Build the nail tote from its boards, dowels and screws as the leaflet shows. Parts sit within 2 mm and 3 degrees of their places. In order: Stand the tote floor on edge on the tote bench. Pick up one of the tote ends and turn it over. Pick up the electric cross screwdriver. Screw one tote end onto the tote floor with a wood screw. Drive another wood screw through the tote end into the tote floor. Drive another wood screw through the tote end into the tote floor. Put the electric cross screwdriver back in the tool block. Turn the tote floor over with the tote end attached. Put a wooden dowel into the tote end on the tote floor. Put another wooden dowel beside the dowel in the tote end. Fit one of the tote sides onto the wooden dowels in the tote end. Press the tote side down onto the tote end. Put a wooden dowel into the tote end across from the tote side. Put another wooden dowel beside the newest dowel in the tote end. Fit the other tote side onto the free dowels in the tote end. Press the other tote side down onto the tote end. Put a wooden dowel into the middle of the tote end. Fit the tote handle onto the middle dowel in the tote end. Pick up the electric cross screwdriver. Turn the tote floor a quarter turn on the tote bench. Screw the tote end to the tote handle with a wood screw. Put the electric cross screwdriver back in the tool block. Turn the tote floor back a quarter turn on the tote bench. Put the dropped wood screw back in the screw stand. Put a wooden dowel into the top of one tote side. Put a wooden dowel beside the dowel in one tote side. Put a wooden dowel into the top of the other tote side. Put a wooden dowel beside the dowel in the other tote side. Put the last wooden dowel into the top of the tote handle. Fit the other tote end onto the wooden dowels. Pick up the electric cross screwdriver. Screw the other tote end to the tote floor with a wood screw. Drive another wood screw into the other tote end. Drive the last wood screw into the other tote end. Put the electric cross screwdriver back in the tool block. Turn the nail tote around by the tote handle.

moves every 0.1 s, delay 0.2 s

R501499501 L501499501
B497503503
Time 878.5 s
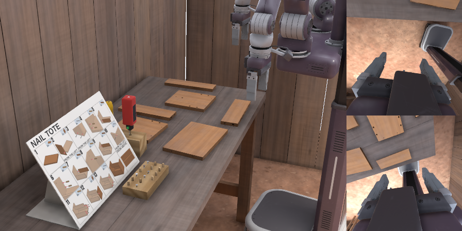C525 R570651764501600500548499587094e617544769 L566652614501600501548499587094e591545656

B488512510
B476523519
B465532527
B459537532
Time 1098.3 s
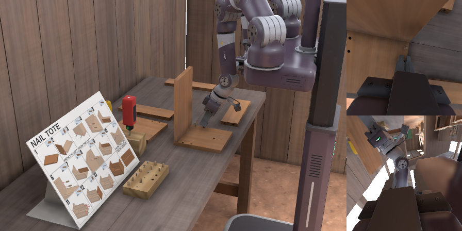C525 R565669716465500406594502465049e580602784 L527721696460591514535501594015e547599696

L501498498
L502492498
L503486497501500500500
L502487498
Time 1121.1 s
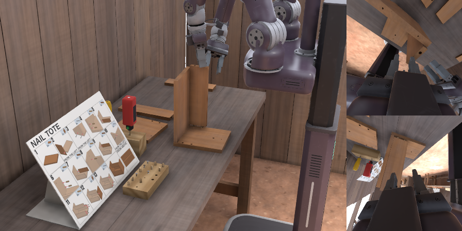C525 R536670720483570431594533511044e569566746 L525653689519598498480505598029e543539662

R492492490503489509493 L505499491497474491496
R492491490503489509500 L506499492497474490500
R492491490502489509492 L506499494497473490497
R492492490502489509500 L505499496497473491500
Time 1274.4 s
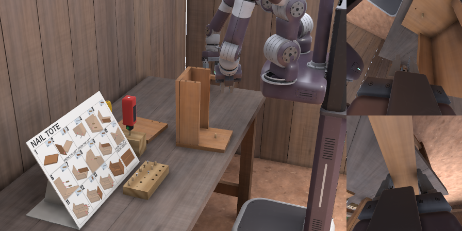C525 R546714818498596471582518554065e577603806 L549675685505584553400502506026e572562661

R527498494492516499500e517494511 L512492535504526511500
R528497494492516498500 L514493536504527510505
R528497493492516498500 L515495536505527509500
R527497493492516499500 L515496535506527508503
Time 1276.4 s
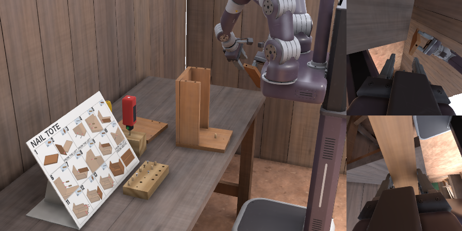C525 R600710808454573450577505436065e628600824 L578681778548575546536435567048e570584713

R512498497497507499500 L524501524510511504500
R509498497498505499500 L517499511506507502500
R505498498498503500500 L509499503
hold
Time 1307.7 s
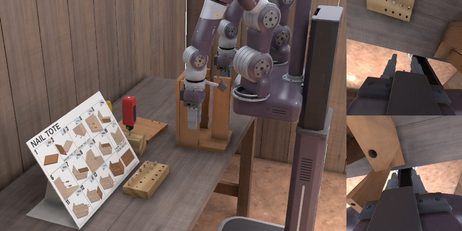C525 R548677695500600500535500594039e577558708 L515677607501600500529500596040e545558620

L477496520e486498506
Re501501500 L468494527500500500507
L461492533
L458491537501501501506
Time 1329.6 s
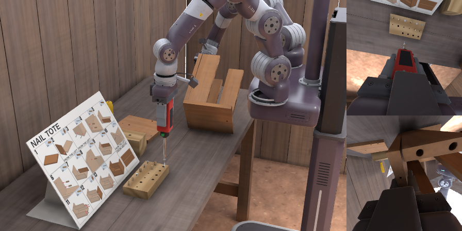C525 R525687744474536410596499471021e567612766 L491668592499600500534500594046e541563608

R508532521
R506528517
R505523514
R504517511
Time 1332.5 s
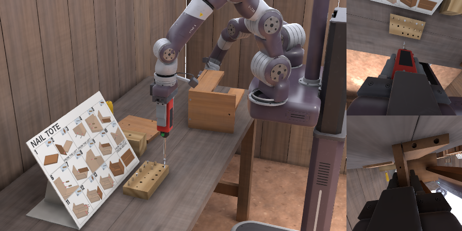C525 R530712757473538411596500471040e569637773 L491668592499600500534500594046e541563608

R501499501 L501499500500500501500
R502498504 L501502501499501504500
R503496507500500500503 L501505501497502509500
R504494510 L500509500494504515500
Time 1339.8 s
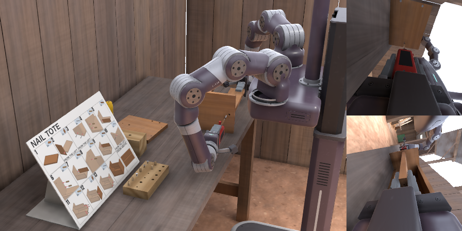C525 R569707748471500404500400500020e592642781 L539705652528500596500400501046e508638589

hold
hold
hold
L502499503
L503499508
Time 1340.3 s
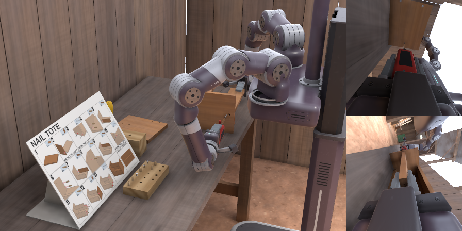C525 R569707748471500404500400500020e592642781 L539705653528500596500400501046e508638590

L505499512
L507498514
L508498514
L507499514
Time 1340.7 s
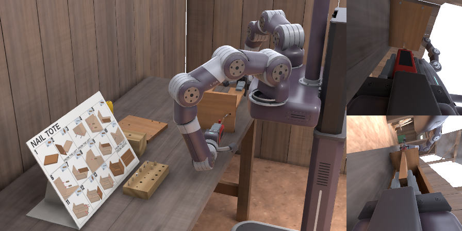C525 R569706750472500404500400500020e592643781 L539705655528500596500400501046e507639592

hold
hold
hold
hold
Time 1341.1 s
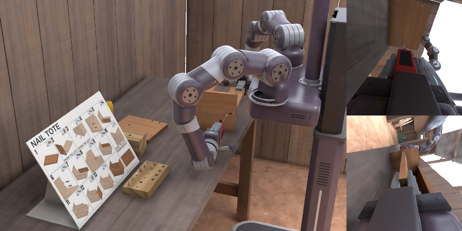C525 R569706751471500404500400500021e593643782 L540705656529499596499400500046e506639594

hold
hold
hold
L501499500
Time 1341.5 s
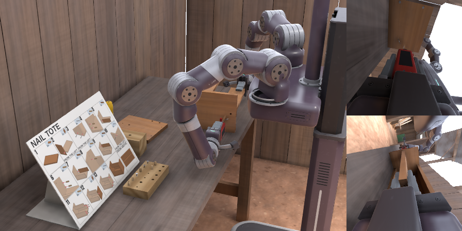C525 R569707749471500404500400500020e592642781 L541705659528501596500400501046e506639596

L501499503
L502499505
L503499506
L503498506
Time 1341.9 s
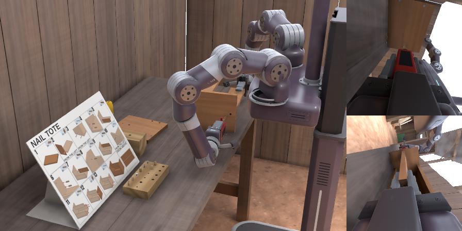C525 R569707749471500404500400500020e592642781 L541705660528501596499400501046e505640598

L502498505
L502499505
L503499506
L504499507
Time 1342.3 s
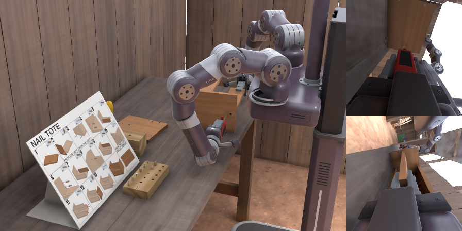C525 R569706749471500404500400500020e592642781 L542705662528501596500400501046e505639600

hold
L504498506
L504498506
L505498507
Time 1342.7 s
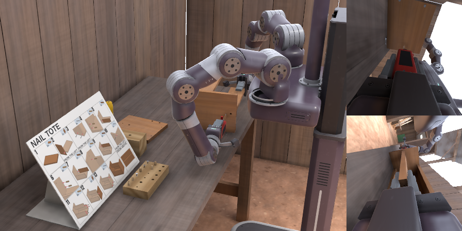C525 R569706750471500404500400500020e592643781 L542705663528501596500400501046e504640601

L505499507
hold
hold
hold
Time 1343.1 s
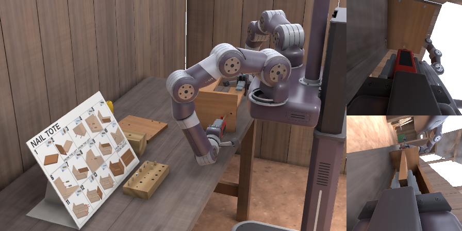C525 R569706750471500404500400500020e592643781 L542706663528501596500400501046e504640601

hold
hold
hold
hold
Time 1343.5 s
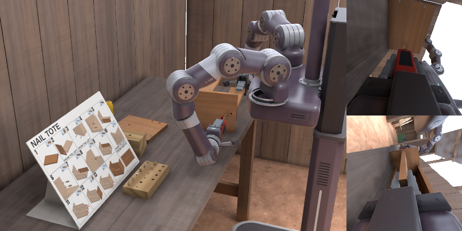C525 R569706750471500404500400500020e592643781 L542706663528501596500400501046e504640601

hold
hold
hold
hold
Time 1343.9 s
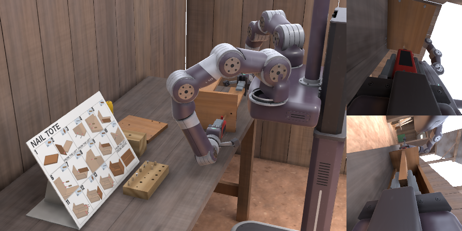C525 R569706750471500404500400500020e592643781 L542706663528501596500400501046e504640601

hold
hold
hold
hold
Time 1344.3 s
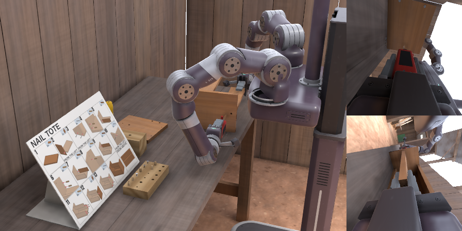C525 R569706750471500404500400500020e593643781 L542706663528501596500400501046e504640601

hold
hold
hold
hold
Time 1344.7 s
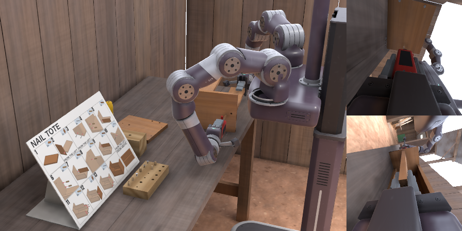C525 R569706750471500404500400500020e593643781 L542706663528501596500400501046e504640601

hold
hold
hold
hold
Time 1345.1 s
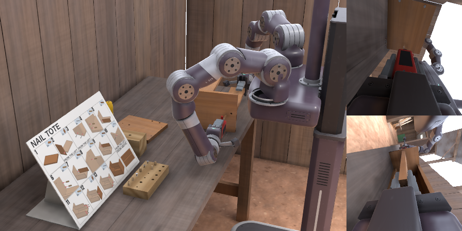C525 R569706750471500404500400500020e593643781 L542706663528501596500400501046e504640601

hold
hold
hold
hold
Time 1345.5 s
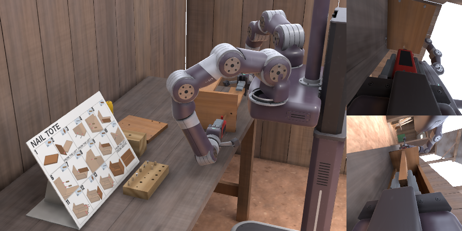C525 R569706750471500404500400500020e593643781 L542706663528501596500400501046e504640601

hold
hold
hold
hold
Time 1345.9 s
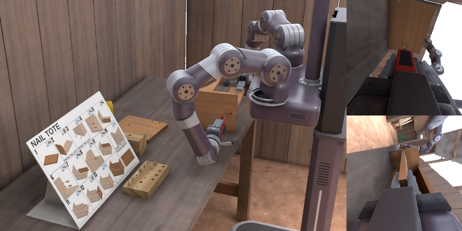C525 R569706750471500404500400500020e593643781 L542706663528501596500400501046e504640601

hold
hold
hold
hold
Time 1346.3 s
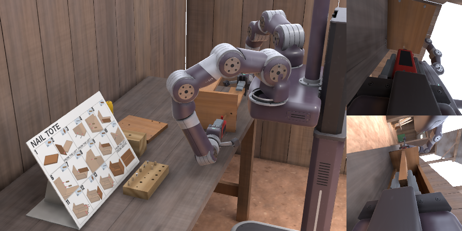C525 R569706750471500404500400500020e593643781 L542706663528501596500400501046e504640601

L502499501
L500499496
L497499486500500500500
L494499476
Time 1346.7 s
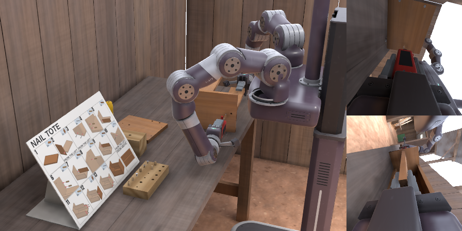C525 R569707750471500404500400500020e592643781 L542706663528501596500400501046e505640600

L492499471
L493499474
L496498484
hold
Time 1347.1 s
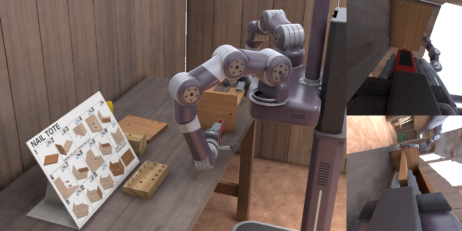C525 R569707749470500404500400500020e592642781 L539705653528501596500400501046e508638590

L500499498
R500499497
hold
hold
L497497494500498501500
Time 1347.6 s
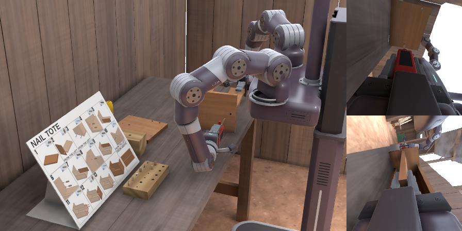C525 R569707749471500404500400500020e592642781 L539705652528501596500400501046e508638588

L492493487499496502500
L482486478498492505500
L472479471496488508500
L465472468493484511500
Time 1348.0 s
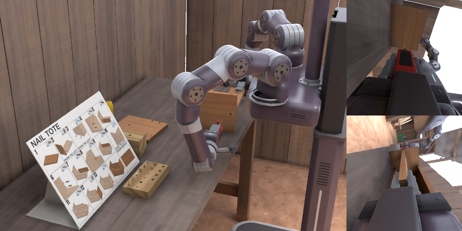C525 R569707749471500404500400500020e592642781 L535703647522504598503400503046e510633583

L462470469492482514500
L462471472490481516500
L464474475488482516500
L467478478487483516500
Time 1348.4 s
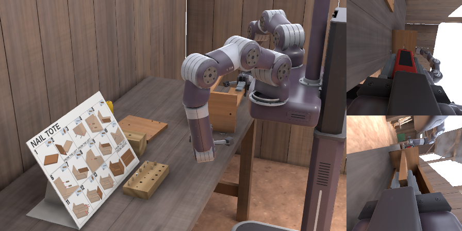C525 R569707749470500404500400500020e592642781 L519692634495519598519404519046e519612574

L469481481486484516500
L472485484483486516500
L474488486481487515500
L476492487479489514500
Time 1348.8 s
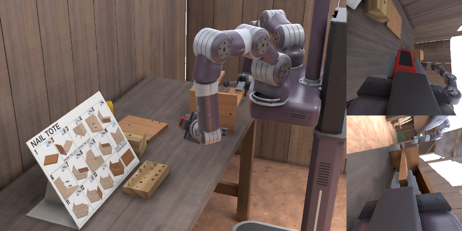C525 R569707749470500404500400500020e592642781 L506684626466536587532417546046e526595575

L479495488478491512500
L482498488477493511500
L484499487476494509500
L486500486474496508500
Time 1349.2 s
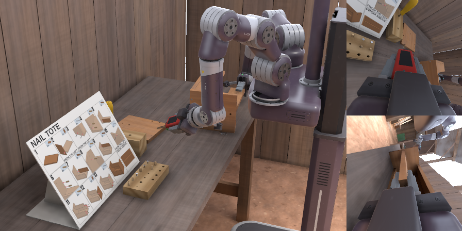C525 R569707749470500404500400500020e592642781 L497683621447553566536443574046e531583584

L487500486473498507500
L488500485473499505500
L487499482473499504500
L485497480473500503500
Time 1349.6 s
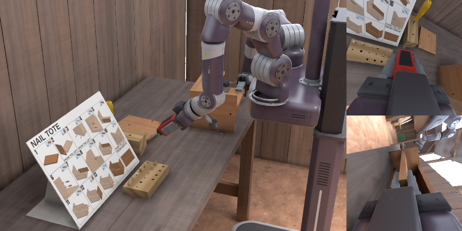C525 R569707749470500404500400500020e592642781 L491683616439569540537480591046e534575596

L484494478473500503500
L481491477473500501500
L480490476474499498500
L480491481479499492500
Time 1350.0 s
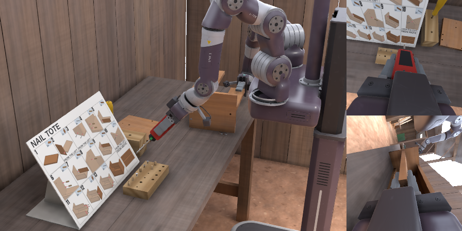C525 R569707749470500404500400500020e592642781 L484682607437577511537517591046e538570606

L483493488486499488500
L488495496494499489500
L493497500499499491500
L497498500501499493500
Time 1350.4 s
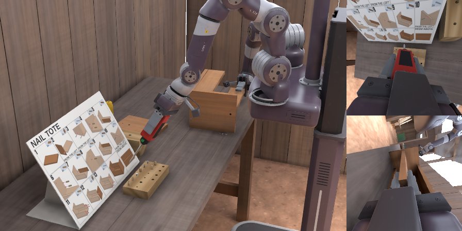C525 R569707749470500404500400500020e592642781 L478680601450586492540531586046e539569612

L498499500501499493500
L498499499501499493500
L496497499501499493500
L497499500502499493500
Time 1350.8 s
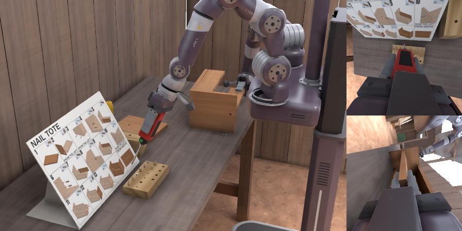C525 R569707749470500404500400500020e592642781 L477680602460591492542526587046e536568612

L494499498504497487500
L489495494506495480500
L483492489506493478500
L480493487505493482500
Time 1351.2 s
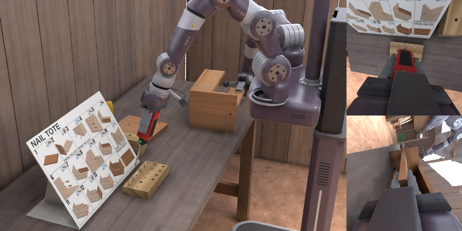C525 R569707749470500405500400500020e592642781 L474679601479598496542513590046e530569611

L485500488503495488500
L492507492501497494500
L497509496
L500507499
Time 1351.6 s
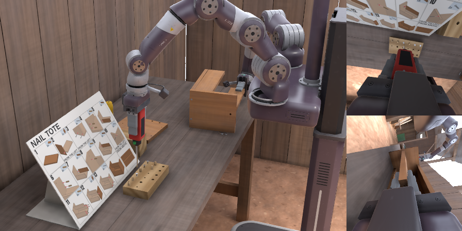C525 R569707749471500404500400500020e592642781 L467679597499600501536500593046e520577608

L501503499
Le495498499
Le495497499
Le495497499
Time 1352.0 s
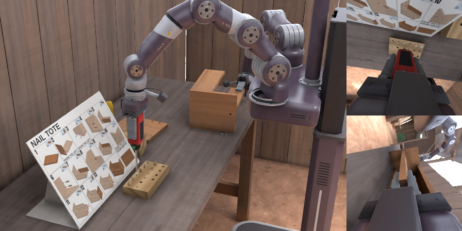C525 R569707749470500404500400500020e592642781 L467682596499600500536500593046e519578607

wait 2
L501502499
L501504499
L500505499
L500505499
L501505499
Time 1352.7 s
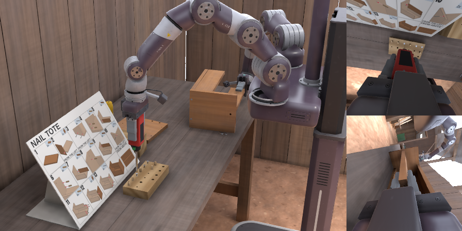C525 R569707749470500404500400500020e592642781 L467684596499600500536500593046e518579607

L501505499
hold
hold
hold
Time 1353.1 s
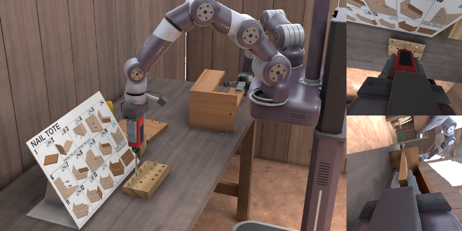C525 R569707749470500405500400500020e592642781 L467685596498600500536501593046e518580607

hold
hold
hold
L502502498
